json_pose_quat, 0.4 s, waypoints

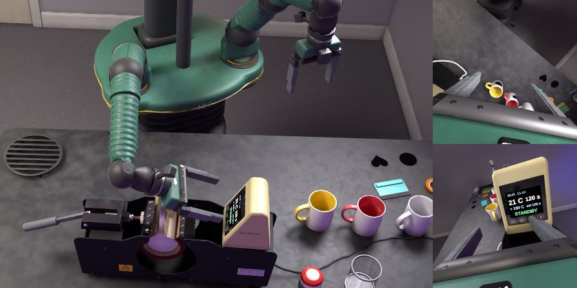R 672 -180 234, 29 86 -43, 94 -34 -6, 110. L 509 170 391, 0 0 -100, 0 100 0, 110. Base. Camera 1661 -726 1636, -60 33 -73, 42 91 6
{"right": {"position": [0.672, -0.180, 0.234], "rotation": [0.326, -0.702, -0.471, -0.423], "gripper": 0.110}, "left": {"position": [0.509, 0.170, 0.391], "rotation": [0.001, 0.000, -1.000, 0.000], "gripper": 0.110}, "base": [0.000, 0.000, 0.000]}

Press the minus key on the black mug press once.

{"right": {"position": [0.678, -0.170, 0.228], "rotation": [0.325, -0.703, -0.471, -0.424]}, "left": {"position": [0.509, 0.169, 0.391], "rotation": [0.000, 0.000, -1.000, 0.000]}}
